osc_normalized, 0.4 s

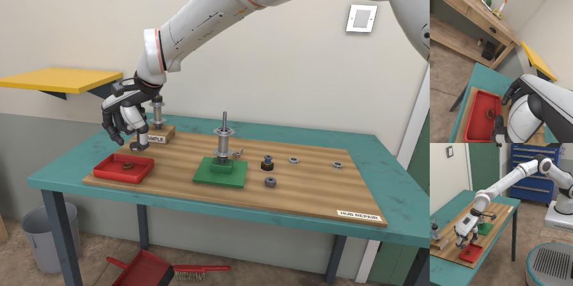R 539 641 77, 8 -2 -100, 38 93 1, 16, tips 24 40 155, 24 93 157, 9 61 100, -14 60 86, -31 57 78. Base. Camera -74 291 401, 90 17 -41, 20 -98 4

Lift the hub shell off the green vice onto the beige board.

[0.080, -0.453, 0.331, 0.073, 0.138, -0.213, 0.78, 0.000, 0.001, -0.007, 0.001, -0.006, -0.006, 0.000, -0.001, 0.017, 0.001, 0.000, 0.040, 0.004, -0.007, 0.023, 0.000, 0.000, 0.000]
